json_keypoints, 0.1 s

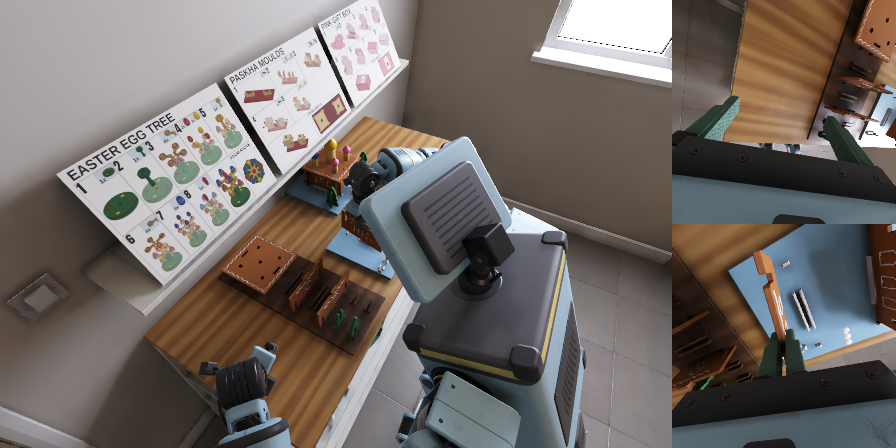R 501 -223 984, -1 1 -100, -21 -98 0, 6. L 463 343 1038, 26 -31 -91, 5 -94 34, 110. Base. Camera 154 500 1858, 36 -57 -74, -86 -51 -1
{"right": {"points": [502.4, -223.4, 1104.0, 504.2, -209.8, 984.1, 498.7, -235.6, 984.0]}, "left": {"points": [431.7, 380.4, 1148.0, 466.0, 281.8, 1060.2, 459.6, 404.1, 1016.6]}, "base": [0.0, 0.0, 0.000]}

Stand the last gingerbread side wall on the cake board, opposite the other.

{"right": {"points": [488.0, -253.0, 1081.4, 487.4, -241.2, 961.4, 486.4, -264.9, 961.4]}, "left": {"points": [431.6, 380.4, 1148.6, 466.1, 281.8, 1060.7, 459.6, 404.1, 1017.1]}}
